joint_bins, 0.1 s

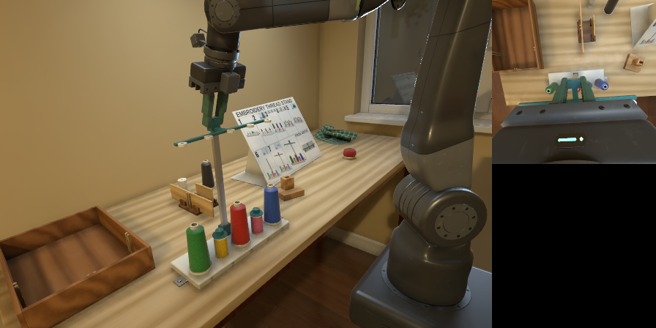R joints -43 9 82 -14 74 45, 458 213 310, 34 0 -94, -1 -100 0, 24. Torso joints 330. Base. Camera -32 606 419, 67 -66 -33, -72 -69 -7

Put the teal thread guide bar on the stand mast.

128 128 129 128 127 128 0 128 128 128 128
